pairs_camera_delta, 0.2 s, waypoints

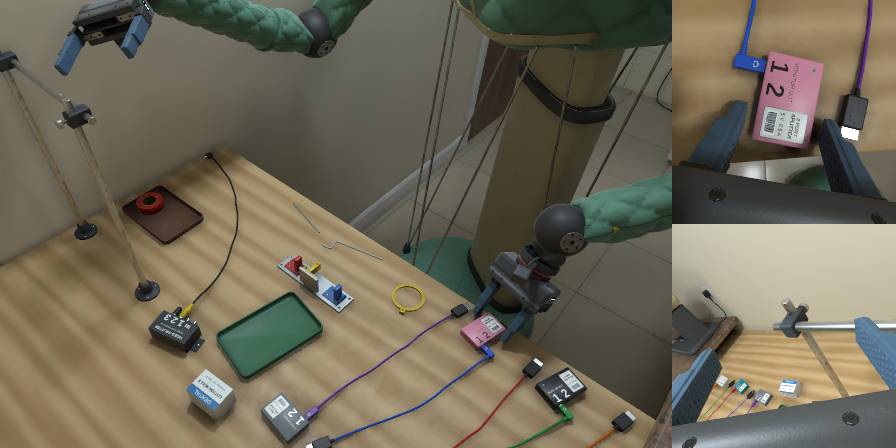R -361 -251 762, -5 83 -55, -95 13 28, 110. L 287 178 925, -42 81 42, -54 -59 60, 59. Camera 800, 0 -71 -70

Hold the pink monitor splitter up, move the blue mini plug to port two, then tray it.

R: position x=+0 y=+0 z=+0 rotation rx=-0.1 ry=+0.0 rz=+0.0 | L: position x=-1 y=+2 z=+2
